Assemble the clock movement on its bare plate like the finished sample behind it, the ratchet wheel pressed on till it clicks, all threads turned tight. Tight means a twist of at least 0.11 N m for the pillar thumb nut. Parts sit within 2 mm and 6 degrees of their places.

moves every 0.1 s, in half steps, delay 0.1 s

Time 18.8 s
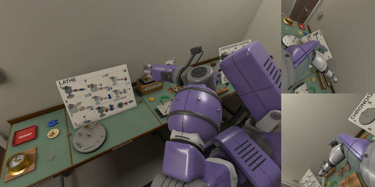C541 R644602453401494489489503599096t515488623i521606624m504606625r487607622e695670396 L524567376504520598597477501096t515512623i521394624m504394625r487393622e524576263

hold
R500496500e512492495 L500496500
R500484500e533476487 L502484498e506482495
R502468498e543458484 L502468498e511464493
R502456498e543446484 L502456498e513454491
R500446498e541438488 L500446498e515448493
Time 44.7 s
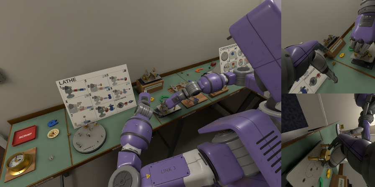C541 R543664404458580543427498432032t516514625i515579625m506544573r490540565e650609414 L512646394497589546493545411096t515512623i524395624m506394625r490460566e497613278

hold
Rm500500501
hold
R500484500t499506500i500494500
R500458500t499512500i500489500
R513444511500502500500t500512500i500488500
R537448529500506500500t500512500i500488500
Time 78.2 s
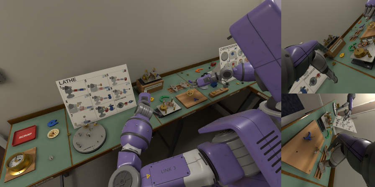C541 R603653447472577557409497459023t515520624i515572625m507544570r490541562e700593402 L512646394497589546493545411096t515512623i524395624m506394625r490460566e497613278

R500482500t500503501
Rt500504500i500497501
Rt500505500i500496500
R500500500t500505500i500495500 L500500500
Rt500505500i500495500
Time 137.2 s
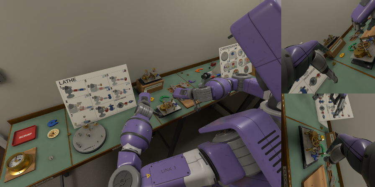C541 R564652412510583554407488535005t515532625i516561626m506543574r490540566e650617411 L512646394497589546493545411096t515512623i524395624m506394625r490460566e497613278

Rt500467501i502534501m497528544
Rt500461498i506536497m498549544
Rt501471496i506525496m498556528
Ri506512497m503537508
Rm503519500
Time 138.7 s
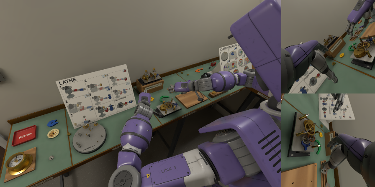C541 R567652430497583556401490511062t515511624i524589625m506587625r490540566e664611412 L512646394497589546493545411096t515512623i524395624m506394625r490460566e497613278

R521500600502460500500t500504500i500500501m499500500e539446504
R519500597502462500500t500502500i500498500m500498500
R515500581502468502500i500496500m500496500
R512500567502474502500i500497499e493466507
R509502555502478500500m500500501e488498503
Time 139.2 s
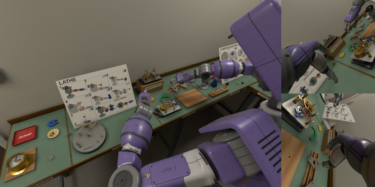C541 R571652455479581554403490477052t515514624i523582626m506581625r490540566e673596414 L512646394497589546493545411096t515512623i524395624m506394625r490460566e497612278

R506514546502482500500t500502500i501500500m500501500e486532499
R505538530500488500500t500500501i500499500m500499500
R504556518500492500500t500501500r500500499
R501552508t500499500i500497500r500500501
R500540502
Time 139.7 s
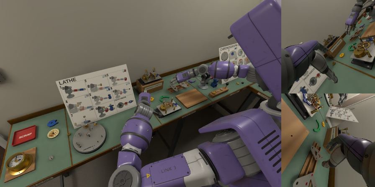C541 R572661464472581552407490466050t515515624i524581625m506579625r490540565e669603414 L512646394497589546493545411096t515512623i524395624m506394625r490460566e497613278

Rr500500501
R500504498
hold
hold
hold
R500512498500498500500
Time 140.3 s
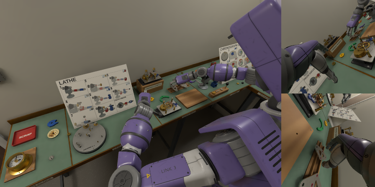C541 R572664464472581552407490466050t515514624i524579625m506579625r490540566e668606413 L512646394497589546493545411096t515512623i524395624m506394625r490460566e497613278

R498524498
R496528498500498500500
R498522500
hold
R500504500
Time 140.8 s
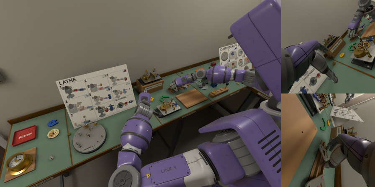C541 R572669464471581551407490464050t515514624i524579625m506579625r490540566e667610412 L512646394497589546493545411096t515512623i524395624m506394625r490460566e497613278

hold
hold
Rt500503500i500497500m500497500
Rt500508500i500492500m500492500
Rt500512500i500488500m500488500
Rt500511500i500488500m500488500
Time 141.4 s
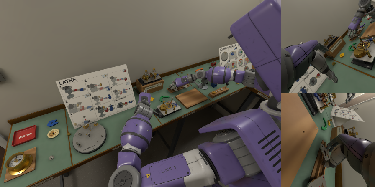C541 R572670464472581552407490464041t515519624i524574625m506574625r490540566e666610412 L512646394497589546493545411096t515512623i524395624m506394625r490460566e497613278

Rt500499500i499500500m500495500
Rt501504499i499499499m500501499r500500499
Rt502510498i499497499m500500498r500500497
Rt502513497i499495498m500499498
Rt501511498i499494499m500497499r500500497
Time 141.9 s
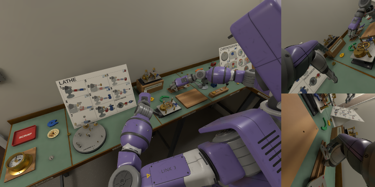C541 R572670464472581552407490464036t515521624i524573626m506570625r490540564e666610412 L512646394497589546493545411096t515512623i524395624m506394625r490460566e497613278

Rt501511498i499492499m500494499r500500497
Ri499491499r500500497
Rr500500497
Rr500500497
R500498500
R500490500r500501497
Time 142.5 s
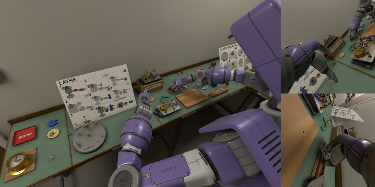C541 R572670464471581552407490464035t515521624i524573626m506570625r490540559e666610412 L512646394497589546493545411096t515512623i524395624m506394625r490460566e497613278

R500478502
R500464500
R500454498r500501499e509468507
R500444500e511462507
R500436500e511462507
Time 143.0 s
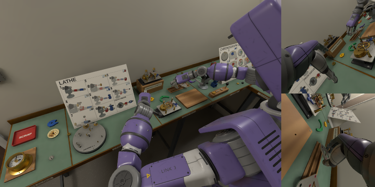C541 R572661464472581552407490464035t515521624i524573626m506570626r490542556e668606413 L512646394497589546493545411096t515512623i524395624m506394625r490460566e497612278

R500446500e509470505
R500460500
R500480500
hold
hold
